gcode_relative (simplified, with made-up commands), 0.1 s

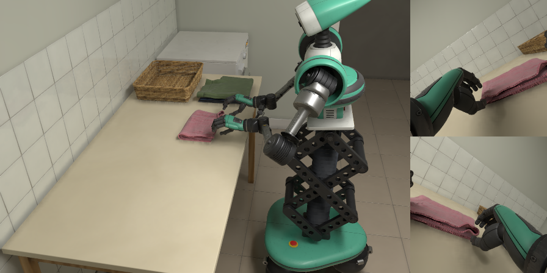R 457 -129 57, 72 7 -69, 70 -14 70, 30, tips 15 24 125, 21 69 125, 4 69 125, -13 69 121, -27 72 109. L 468 66 58, 71 -11 -69, -70 -7 -71, 29, tips 15 -25 124, 21 -69 125, 4 -69 125, -13 -69 122, -28 -71 109. Base. Camera 113 1726 1046, 21 -83 -52, -97 -22 -4

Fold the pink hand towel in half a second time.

T1 G91 G1 X1.6 Y-0.6 Z3.1 A-0.1 B2.9 C0.3 S29.6
T2 G91 G1 X1.2 Y0.3 Z1.9 A0.4 B3.1 C-0.4 S29.0
